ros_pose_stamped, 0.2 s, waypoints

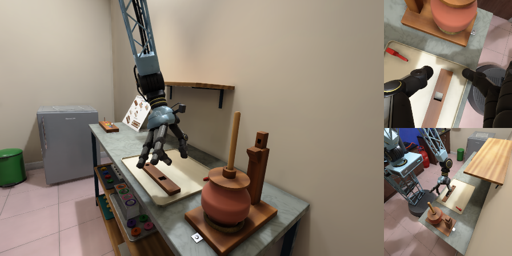R 607 -94 147, 5 -50 -86, -99 -16 4, 57, tips 0 -42 176, 30 119 162, 0 39 178, -30 123 159. Camera 246 -513 377, 70 68 -23, 71 -70 7
pose: {position: {x: 0.6073, y: -0.0935, z: 0.1468}, orientation: {x: 0.739, y: -0.621, z: 0.187, w: 0.182}}
gripper: {position: 0.0574}
thumb: {thumb_x: 0.0000, thumb_y: -0.0416, thumb_z: 0.1755}
index: {index_x: 0.0303, index_y: 0.1187, index_z: 0.1622}
middle: {middle_x: 0.0000, middle_y: 0.0390, middle_z: 0.1780}
ring: {ring_x: -0.0303, ring_y: 0.1227, ring_z: 0.1589}

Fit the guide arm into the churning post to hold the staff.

pose: {position: {x: 0.6132, y: -0.0511, z: 0.1104}, orientation: {x: 0.711, y: -0.674, z: 0.130, w: 0.150}}
gripper: {position: 0.0576}
thumb: {thumb_x: 0.0000, thumb_y: -0.0421, thumb_z: 0.1756}
index: {index_x: 0.0303, index_y: 0.1221, index_z: 0.1589}
middle: {middle_x: 0.0000, middle_y: 0.0393, middle_z: 0.1780}
ring: {ring_x: -0.0303, ring_y: 0.1248, ring_z: 0.1568}
